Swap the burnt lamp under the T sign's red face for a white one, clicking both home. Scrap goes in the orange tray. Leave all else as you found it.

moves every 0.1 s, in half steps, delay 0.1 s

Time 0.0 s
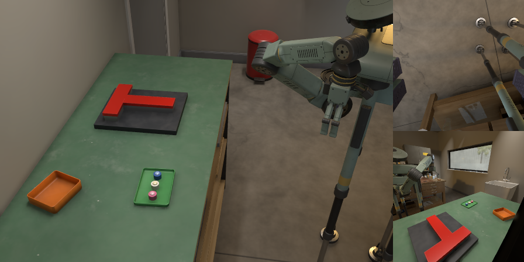C537 R602682499500600500546500589120e561663567

hold
R500496500
R500482500e500482500
R500466500e500464500
R500454500e500454500
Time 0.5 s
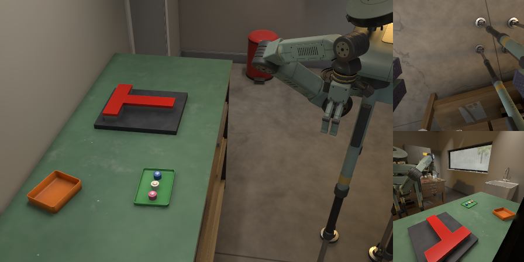C537 R602678499500600500546500589120e561659567

R500446500e503452499
R500450500e503454499
R500456500e500458500
R500460500e500458500
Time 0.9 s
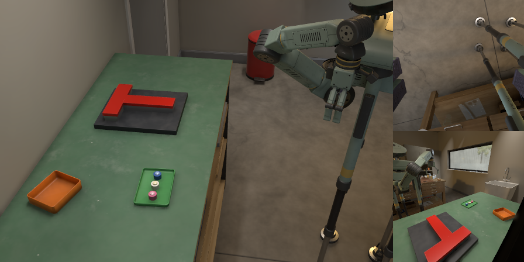C537 R602668499500600500546500589120e561650567

R500458500e500458500
R500466500e497462501
R500480500e495472502
hold
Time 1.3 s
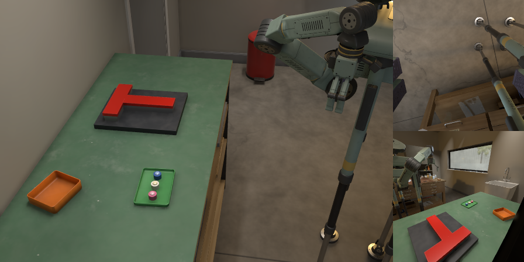C537 R602660499500600500546500589120e561642567

hold
hold
hold
hold
B502501502
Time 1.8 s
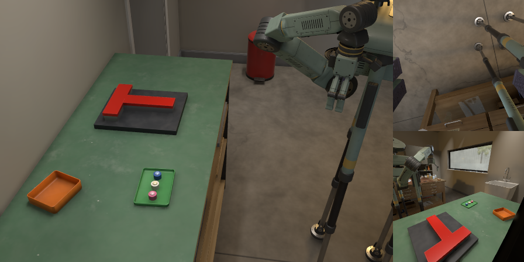C537 R602660499500600500546500589120e561641568

B510504507
B521508514
B532513520
B542517527
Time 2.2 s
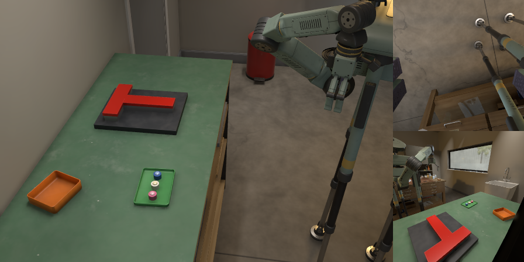C537 R598660498500600500544500590120e552641564

B549520532
B554522536
B558524539
B560525540
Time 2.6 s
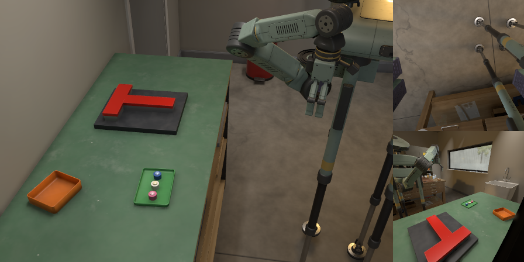C537 R580660491500600500535500594120e527641552

B561526540
B559525539
B553522535
B546520531
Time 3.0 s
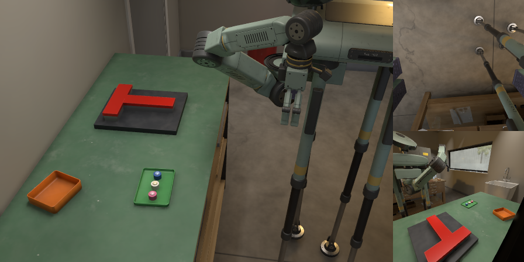C537 R560661481500600500523500597120e501641536

B538516526
B530512520
B520508514
B509504506
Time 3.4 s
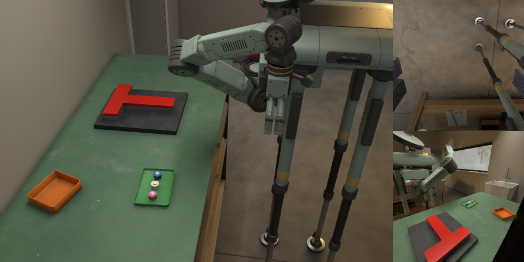C537 R549661474500600500516500599120e488641526

hold
hold
hold
hold
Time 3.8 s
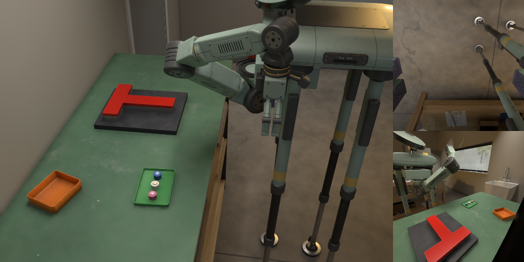C537 R549660474500600500516500599120e488641525

R484508521
R469516545500500500496
R453522567
R445526578500500500493
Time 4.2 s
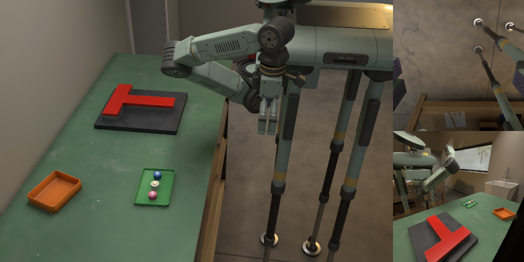C537 R545663480500600500516500599118e481645532

R441528583e446536581
R441530583502500501497e454532593
R438530584e462530606
R437530586e471530614
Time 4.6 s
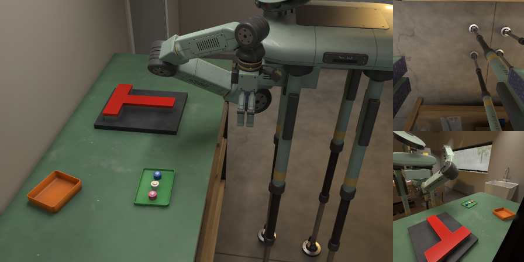C537 R532669497500600499516501599110e471653552

R439528587503500499497e480530623
R440528585503498499495e492528630
R440530585e505528636
R440530585502500501497e520528641
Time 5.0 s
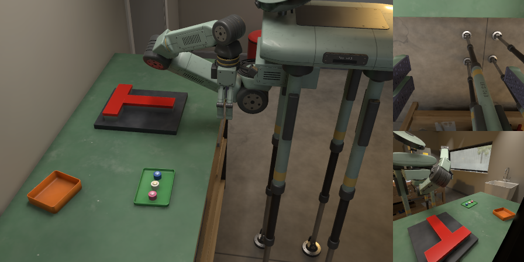C537 R519675515501600499515501599105e468659579

R437530586e538526646
R441528583502500501497e552524639
R441528583e566524632
R440528585502500501497e579524627
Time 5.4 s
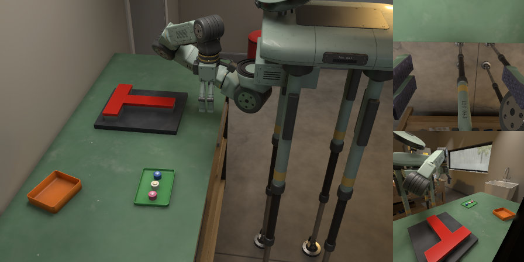C537 R506682534500600500515500599099e479666611

R441526583e584522612
R440528585502500501497e590522602
R442528581e588520583
R440528580e585522571
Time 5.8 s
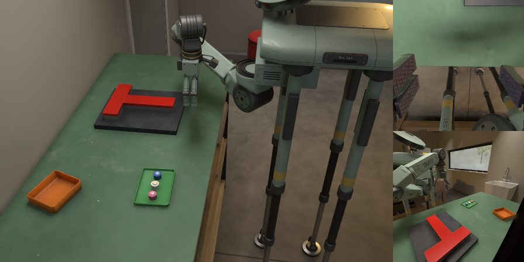C537 R493688552501600500515500599093e497671633

R438530584e585520560
R438530584501500503495e588510553
R439528582e591490541
R439526582501500503495e586476528
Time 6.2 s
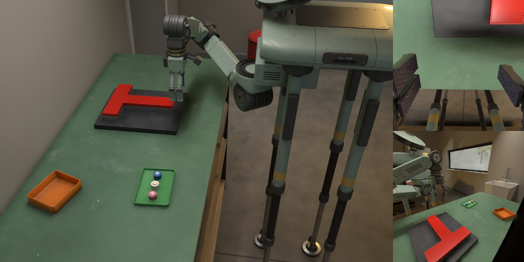C537 R480695570501600500515500599088e516674644

R440528580e580468518
R443526578e570462509
R452522564e550462501
R464516547e530470496
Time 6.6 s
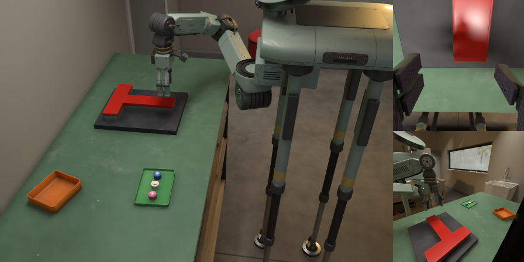C537 R468700587501600500515500599085e530667647

R478508525e515482496
Re505492498
hold
hold
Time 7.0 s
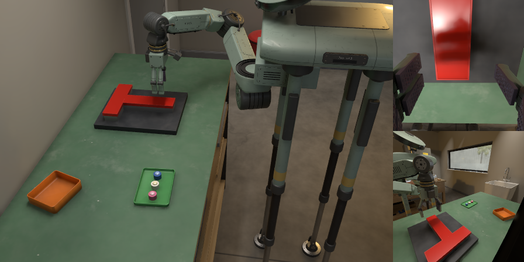C537 R464702592500600500515500599085e532664646

R496522494500498500494
R494542489500498500489
R494552489
R496552489500500500491
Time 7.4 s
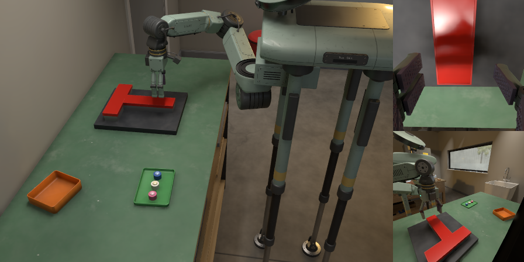C537 R464708590500600500514500599077e531668647

R498546495
R499540497
R500524500
hold
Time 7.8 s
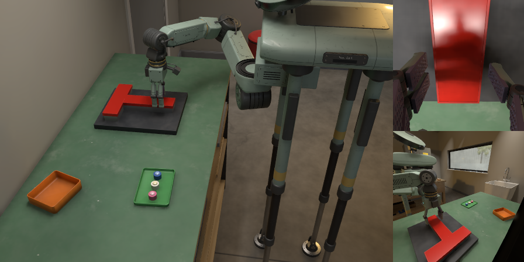C537 R463717589500600500514500599072e530672648

R500500500
R500500500500500500472
hold
hold
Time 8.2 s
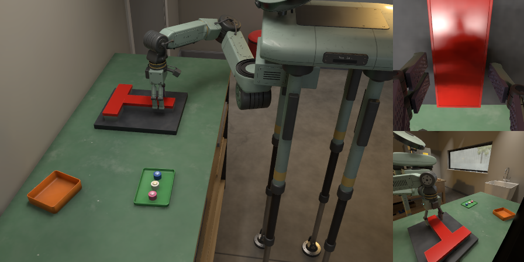C537 R463718589500600500514500599068e530672648

hold
hold
hold
hold
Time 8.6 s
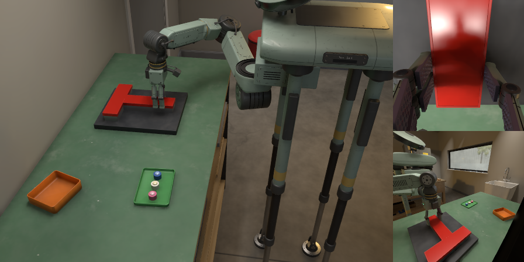C537 R463718589500600500514500599058e530672648

hold
hold
hold
R500496500
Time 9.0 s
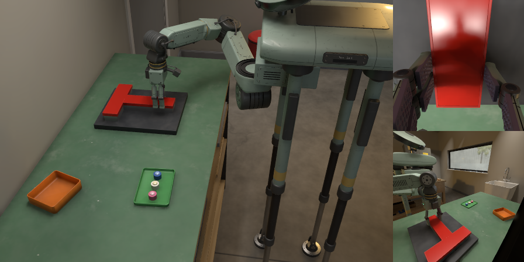C537 R463718589500600500514500599058e530672648

R500490500
R500484500
R500482500
R500478500
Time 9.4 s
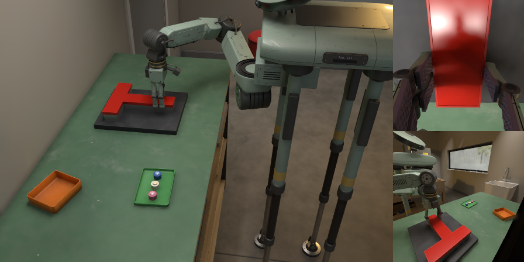C537 R463716589500600500514500599058e530671648

R500474500
R500482500
hold
hold
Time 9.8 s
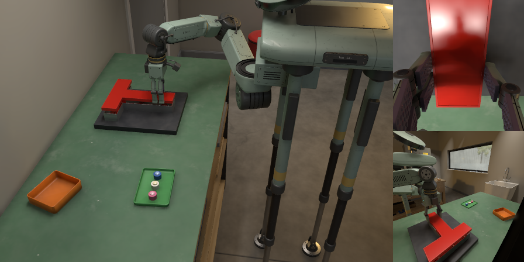C537 R463712589501600500514500599058e530669647

R500492476
R501486448e472474483
R501488424501496503500e457466474
R502492407499494502500e445470471
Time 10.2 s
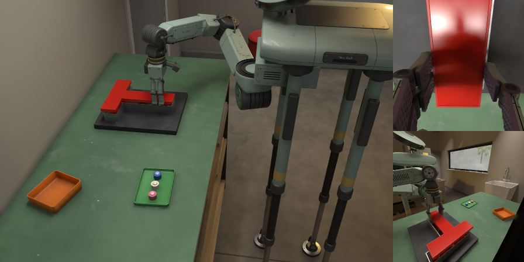C537 R463710582500600500514500599058e524664644

R502496398499492502500e433472464
R501498400500492500500e429472457
R500500397500494500500e417490454
R502500398498494499500e410508451
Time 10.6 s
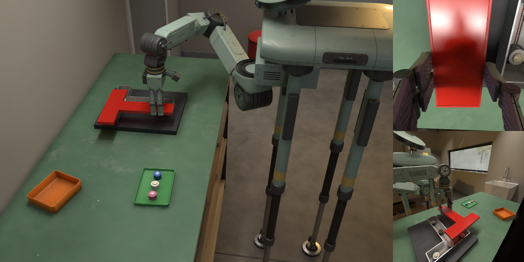C537 R464709560500600501508499600058e508659635

R502500398497492501500
R501500400499492502500e419504437
R501506400499492502500e415516431
R501520409498492499500
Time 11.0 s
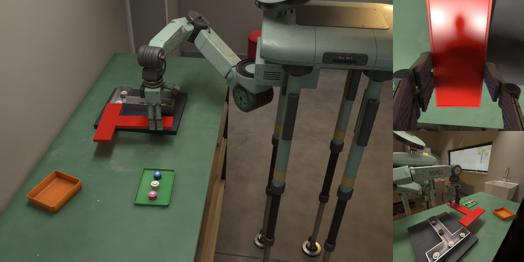C537 R464710538500600501503499600058e489661621

R501550435
R501576463499498502500
R499578487
R501564498
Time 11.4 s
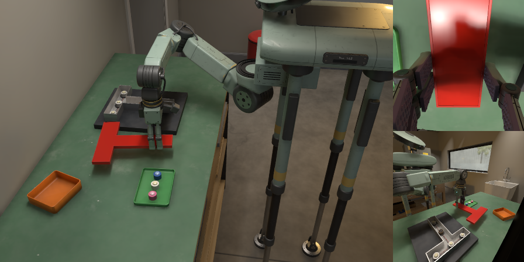C537 R465722526501600501499499600058e481665614

R501540503
R501522503499500502518
R499508502
R500502500500500500500
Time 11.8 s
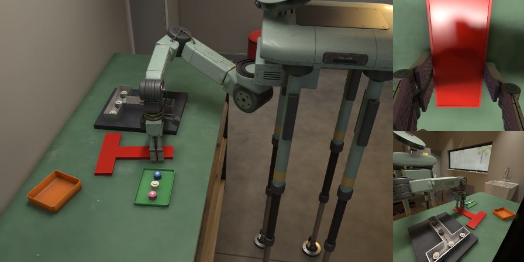C537 R465730526500600500500500600062e481668615

hold
hold
hold
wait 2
R500472500
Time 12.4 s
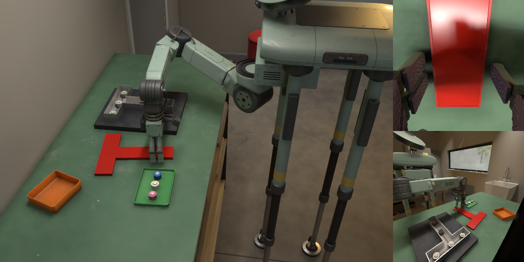C537 R465730526500600501500499600076e480668614

R499442502
R496416509
R494412519500504500497
R493436525500516500500
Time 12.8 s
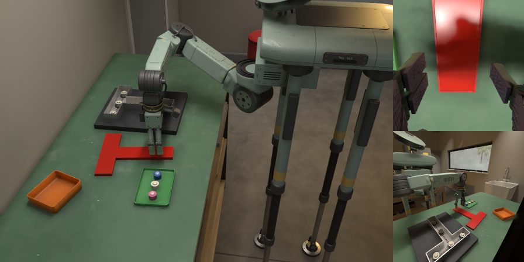C537 R464716527500600500500500600076e484662615

R491468531500530500494
R488488536501536498500
R486494542501538498496
R487496544500538500500
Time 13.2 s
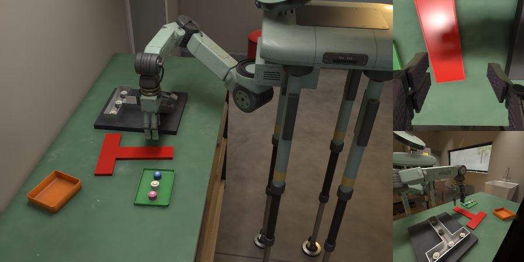C537 R462709534501600500521500598068e490659620

R486498546500538500497e519518531
R485500548502538501500e517522530
R484502545502536501496
R486500546500536500500
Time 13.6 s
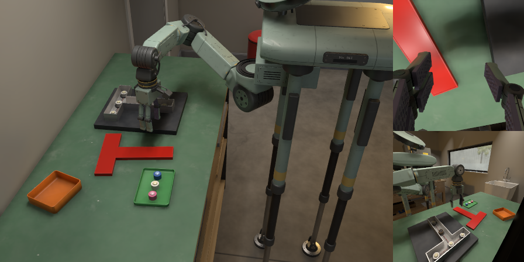C537 R459709544500600500548500588062e495662627

R486500546500538500496
R485500548500538500500
R483500547502538501497
R485500548502538501500
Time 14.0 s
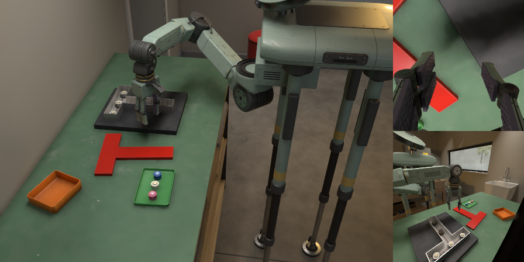C537 R455709554501600500571500571055e502661632

R486500546500536500497
R485500548500536500500
R485500548500538500497
R486500546502538501500
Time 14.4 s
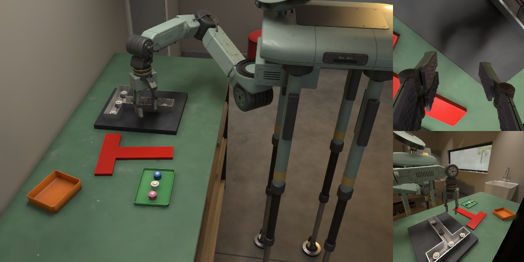C537 R452709565501600500587500549049e508660635

R486500546502538501496
R486500546500536500500
R485500548500536500496
R485500548500536500500e514514513
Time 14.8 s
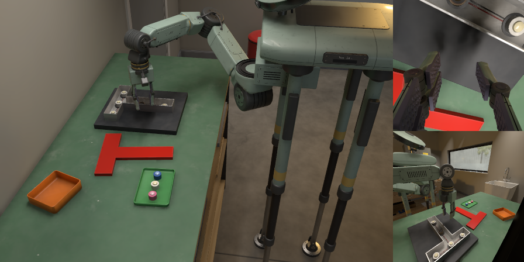C537 R449709575501600500597499522042e514659637

R485500548502538501497e509524515
R484502545500538500500
R485504544500534500500
R487512544502524501500
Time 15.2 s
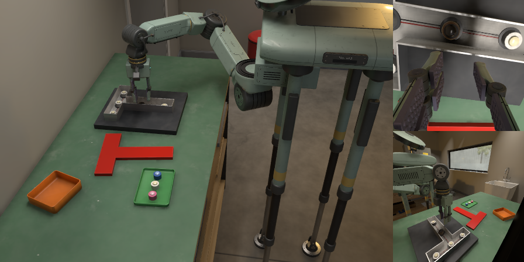C537 R446709585501600500600499495036e516662640

R488520543502512501500
R492516527
hold
hold
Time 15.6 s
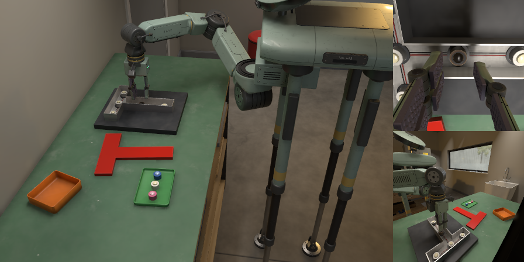C537 R443712592500600500599500486036e518664641

hold
hold
R500504500
R500510500
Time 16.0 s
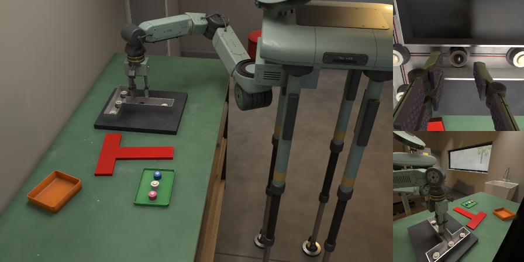C537 R444713592500600500599500486036e518664641

R500512500
R498512499
R500512500
R501512498
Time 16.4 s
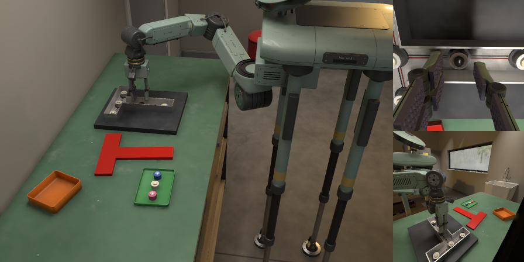C537 R443715592500600500599500486036e518665642

R500510500
R500510500
R500512500
R500512500
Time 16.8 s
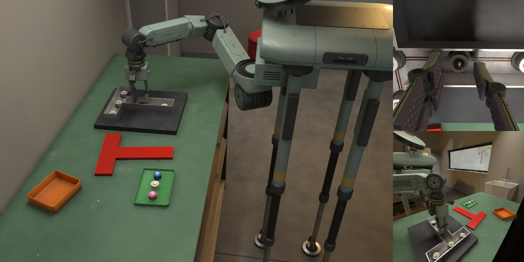C537 R443718592500600500599500486036e518666642

R500512500
R500512500
R500512500
R500510500
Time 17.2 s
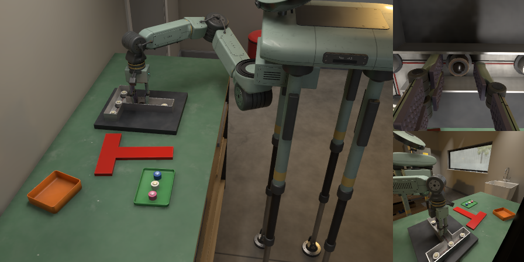C537 R443720592500600500599500486036e517667643

R500510500
R500510500
hold
hold
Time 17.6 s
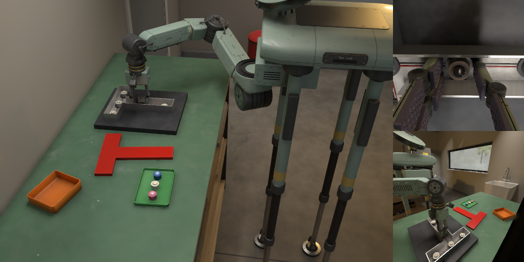C537 R443722592500600500599500486036e517668643

R500498500500500500476
hold
R500500500
hold
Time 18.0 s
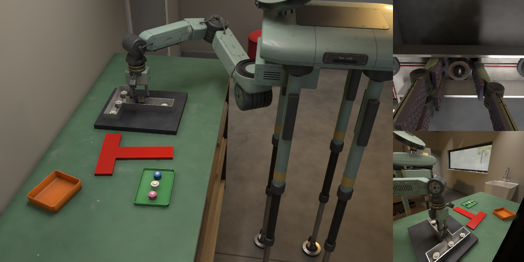C537 R443722592500600500599500486026e517668643

hold
hold
hold
hold
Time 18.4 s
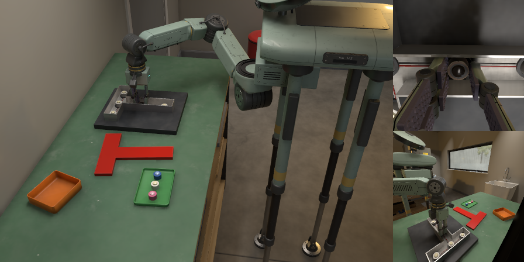C537 R444722592500600500599500487024e517668643

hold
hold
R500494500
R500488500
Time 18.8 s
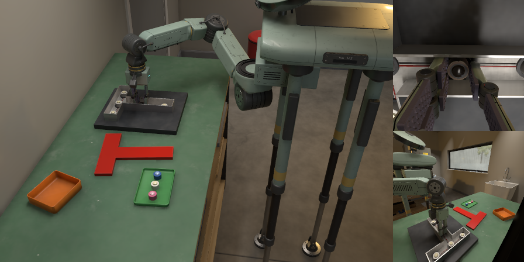C537 R444722592501600500599500487024e517668643

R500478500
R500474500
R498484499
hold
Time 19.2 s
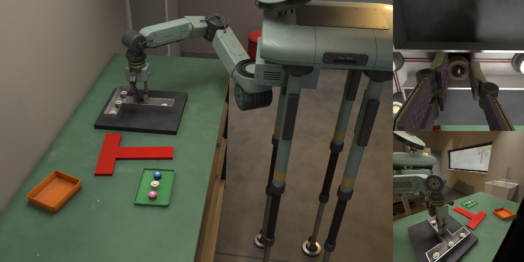C537 R444717592500600500599500486025e518666642

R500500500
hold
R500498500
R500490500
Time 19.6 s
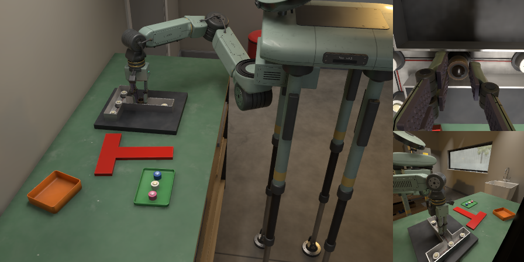C537 R443717592500600500599500486024e518666642

R500480500
R500472500
R498466495
R487462475499500502500
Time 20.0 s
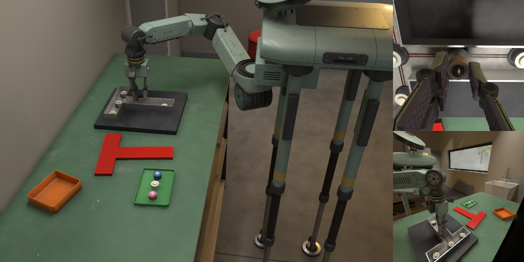C537 R443712591500600500599500486024e517663641

R475464449
R464478423498500504500
R455492405498500505500
R451502399498500505500
